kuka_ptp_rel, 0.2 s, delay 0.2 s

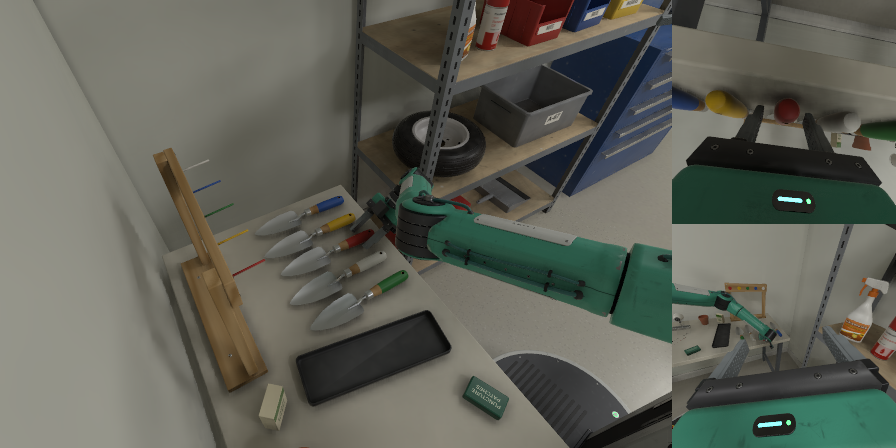R joints 9 46 45 133 -67 77 -31, 404 -351 493, 59 80 -11, 79 -54 29, 110. L joints 74 17 -111 64 -131 100 139, 690 272 22, 13 80 -59, -99 16 0, 58. Torso joints 683. Camera 186 746 845, 53 -40 -75, -61 -79 -1

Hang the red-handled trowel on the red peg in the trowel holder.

L: PTP_REL {A1 0.00, A2 -0.08, A3 -0.01, A4 -0.19, A5 0.01, A6 -0.02, A7 -0.14}
L: GRIP(0.0)
